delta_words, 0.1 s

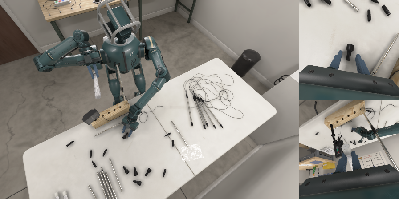R -283 644 507, 23 75 -62, 94 -2 33, 16. L -125 1005 282, -31 82 -49, -85 -1 52, 41. Base. Camera 1770, 3 87 49, 100 -4 0

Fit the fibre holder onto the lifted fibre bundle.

R right 0 close 16 L down 14 ccw 1 B500500500
